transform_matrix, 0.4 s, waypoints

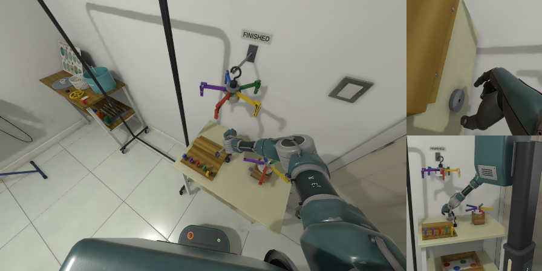R 672 -124 47, 35 -56 -75, 84 54 -1, 46, tips 15 5 124, 15 89 126, 7 44 74, -10 40 66, -21 39 59. Base. Camera 128 7 787, 60 8 -80, 13 -99 0
matrix: -0.404 0.843 0.355 0.672 0.627 0.537 -0.565 -0.124 -0.667 -0.006 -0.745 0.047; gripper: 0.046; thumb: 0.015 0.005 0.124; index: 0.015 0.089 0.126; middle: 0.007 0.044 0.074; ring: -0.010 0.040 0.066; little: -0.021 0.039 0.059
base: 0.000 0.000 0.000

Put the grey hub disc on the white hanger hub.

matrix: -0.403 0.844 0.354 0.682 0.627 0.536 -0.564 -0.140 -0.666 -0.005 -0.746 0.007; middle: 0.007 0.043 0.074; ring: -0.010 0.040 0.065
